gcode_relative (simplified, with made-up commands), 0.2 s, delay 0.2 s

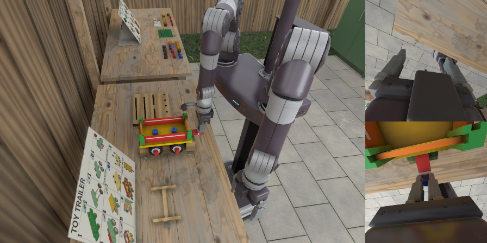R 240 -27 877, 0 0 -100, -25 -97 0, 16. L 319 412 981, 0 0 -100, 1 -100 0, 94. Base. Camera 673 668 1693, -31 -65 -69, -91 41 3

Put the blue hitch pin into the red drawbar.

T1 G91 G1 X0.1 Y0.1 Z0.6 A0.0 B0.0 C0.0 S0.4
T2 G91 G1 X0.0 Y0.0 Z0.0 A0.0 B0.0 C0.0 S94.0
